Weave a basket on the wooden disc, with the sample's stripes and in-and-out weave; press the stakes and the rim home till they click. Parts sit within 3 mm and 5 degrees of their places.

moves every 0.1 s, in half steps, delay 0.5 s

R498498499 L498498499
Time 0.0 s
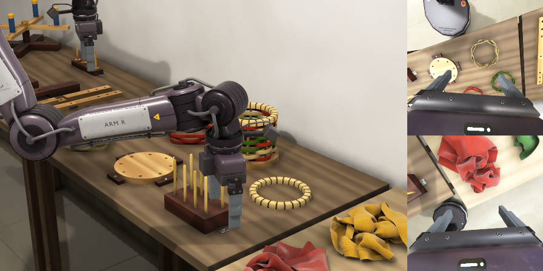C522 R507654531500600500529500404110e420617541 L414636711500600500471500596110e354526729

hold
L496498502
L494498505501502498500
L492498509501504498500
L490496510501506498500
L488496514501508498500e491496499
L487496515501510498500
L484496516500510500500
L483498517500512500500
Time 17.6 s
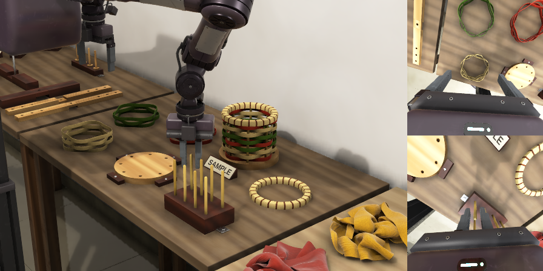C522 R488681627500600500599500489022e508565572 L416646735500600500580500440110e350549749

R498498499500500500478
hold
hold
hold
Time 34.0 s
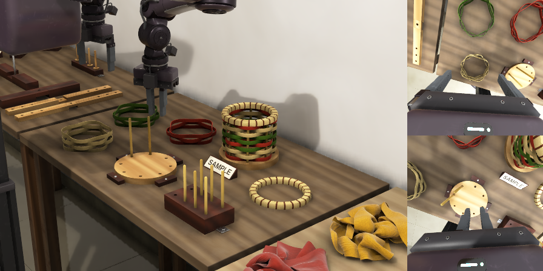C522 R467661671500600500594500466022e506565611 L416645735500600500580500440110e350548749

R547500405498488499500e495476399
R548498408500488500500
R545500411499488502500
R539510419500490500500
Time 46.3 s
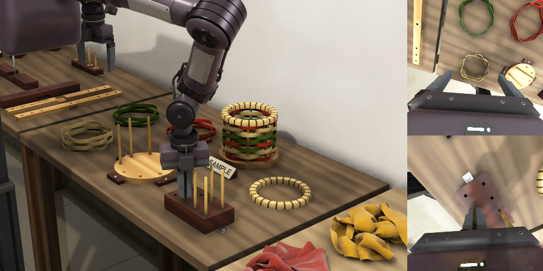C522 R485688611500600500598500518005e502568557 L416645735500600500580500440110e350548749

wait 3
R498476499
R498450499
R499424502
R498410506500500500500
R492426527
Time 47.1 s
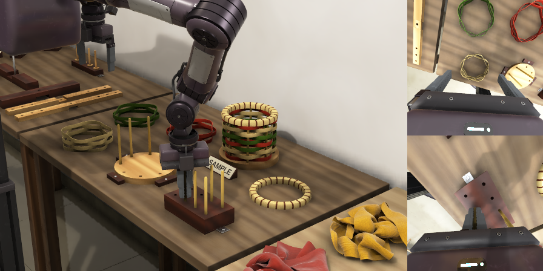C522 R485688611501600500598499518005e502568557 L416645735500600500580500440110e350548749

R486454553
R481478582e541508593
R477494599e542514615
R477498604e529518622
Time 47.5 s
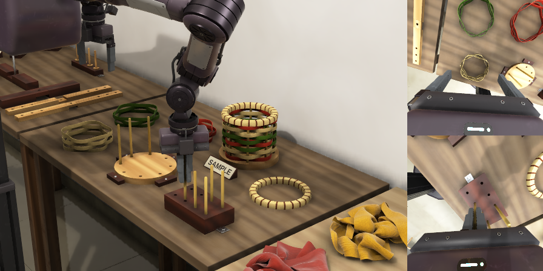C522 R485673612500600501598499518005e500562551 L416645734500600500580500440110e350548749

R473498601
R473498601
R475498600
R476498601
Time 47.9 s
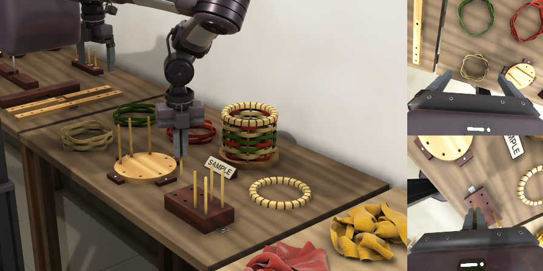C522 R482667629500600500598500518005e507563568 L416646735500600500580500440110e350549749

R476498601e482508603
R477498599e475504600
R477500599e468508592
R480512586e464512581
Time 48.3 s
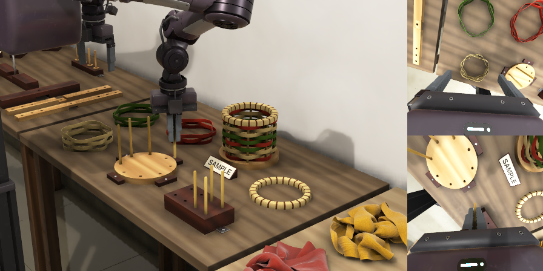C522 R476667652500600500598500518005e509568593 L416645735500600500580500440110e350548749

R485528567
R491548537
R496562512
R501550498
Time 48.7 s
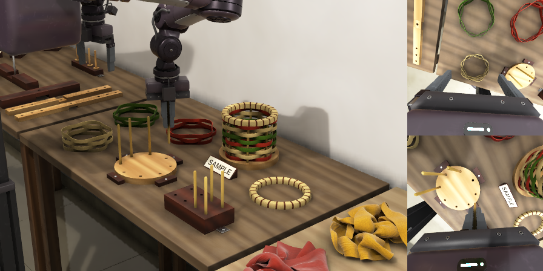C522 R471667675500600500598500518005e503570615 L416646735500600500580500440110e350548749

R501530496
R501514496
R500502497
hold
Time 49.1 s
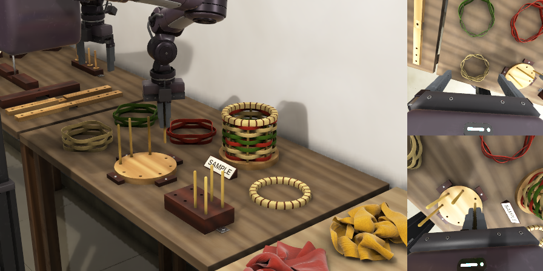C522 R469677685500600500598500518005e497575625 L416646735500600500580500440110e350548749

hold
hold
hold
R501498496
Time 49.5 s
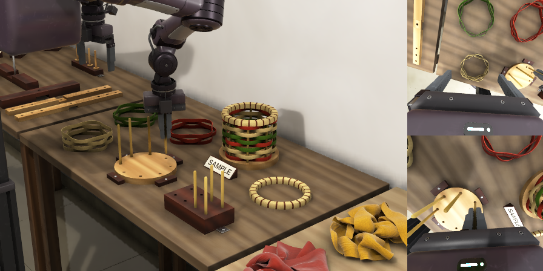C522 R469681685500600500598500518005e496578625 L416645735500600500580500440110e350548749

hold
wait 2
R501506496
R499512494
R499516494
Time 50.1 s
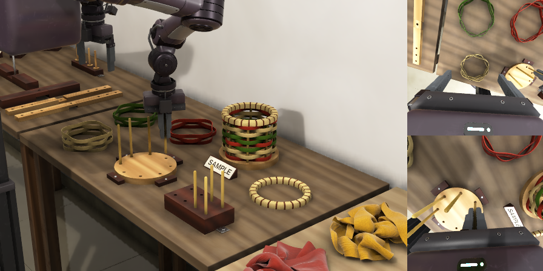C522 R469681685500600500598500518005e496577625 L416646735500600500580500440110e350548749

R500520497
R500524497
R499524494
R499526492
R500530490
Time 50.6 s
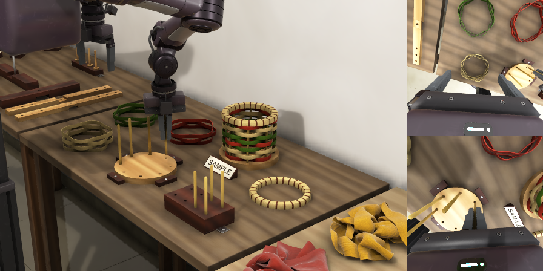C522 R469683685500600500598500518005e495579625 L416646735500600500580500440110e350548749

R500532490497500500500
R501536488
R501536488
R500534487497500500516
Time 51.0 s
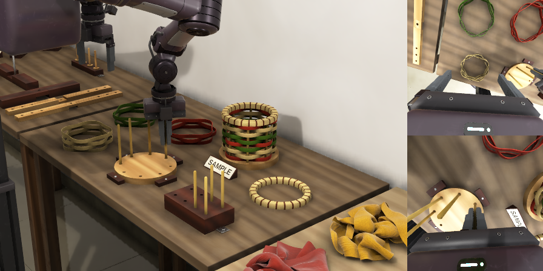C522 R469687685500600500598500518005e494581625 L416645735500600500580500440110e350548749

hold
hold
hold
hold
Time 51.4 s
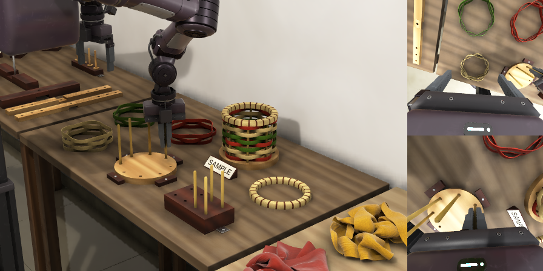C522 R469689685500600500598499518005e493582626 L416646735500600500580500440110e350548750

hold
hold
hold
R501504496499500502500
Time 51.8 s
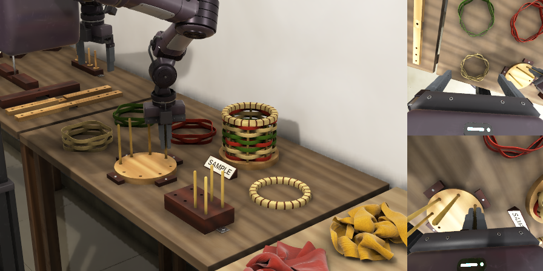C522 R469689685501600500598499518013e493582626 L416646735500600500580500440110e350548750

R502480504e502484507
R502444507e513466503
R497414498501500498500e523456493
R497400490e526454487
R501398483e525452484
R510422465e530454468
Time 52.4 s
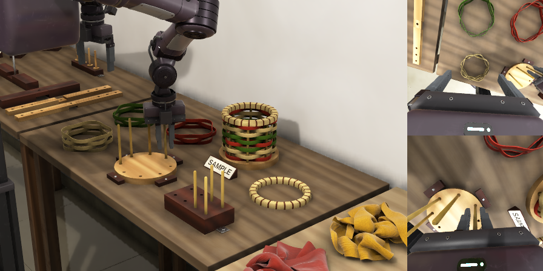C522 R469689685500600500598500518022e493581626 L416646735500600500580500440110e350549750

R523454442e533452455
R534480418e536464432
R541494403e535480410
R543500397e528486403
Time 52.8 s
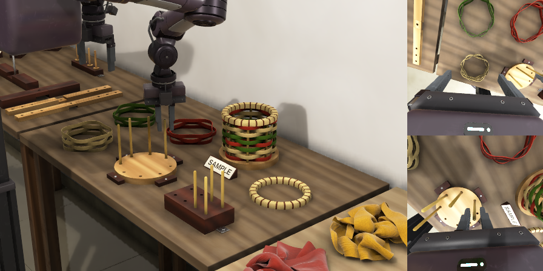C522 R469670685501600501598499518022e500570623 L416645735500600500580500440110e350548749

R543500397e520486401
R542500398e513488393
R542500398e504486391
R542498398e492494387
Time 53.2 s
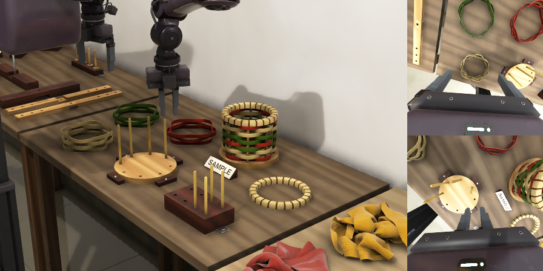C522 R475661671500600500598499518022e507563607 L416646735500600500580500440110e350548749

R542500398e483494390
R543500397
R544500399
R539506406
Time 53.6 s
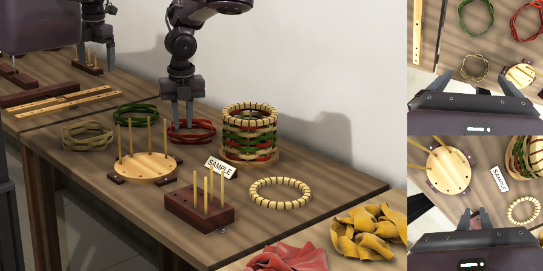C522 R485661648500600501598500518022e510559583 L416645735500600500580500440110e350548749

R533518419
R521548448
R509578476
R502592494e519528538
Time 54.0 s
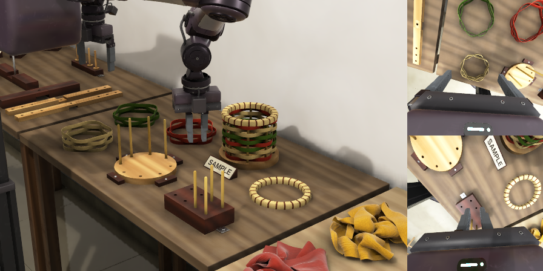C522 R495661626500600501598500518022e504557558 L416645735500600500580500440110e350548749

R500592500500500500500e520532546
R498572499e513530536
R497546498e507522526
R497522498
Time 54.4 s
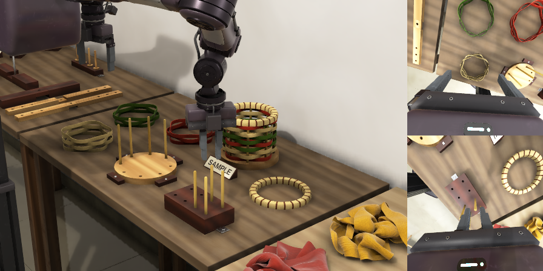C522 R501669611500600500598500518022e500559550 L416645734500600500580500440110e350548749

hold
hold
R500498500500500500478
hold
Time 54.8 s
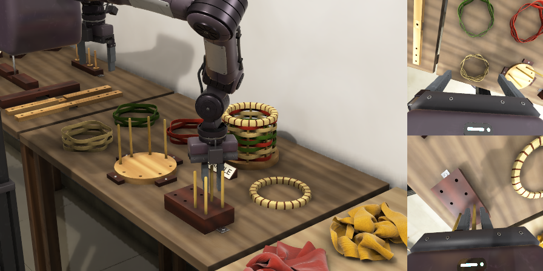C522 R501687611500600500598500518022e503565557 L416646735500600500580500440110e350548749

hold
hold
hold
hold
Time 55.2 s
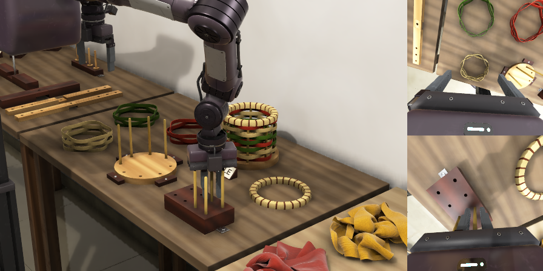C522 R501688611500600500598500518022e503566557 L416645734500600500580500440110e350548749

hold
hold
hold
hold
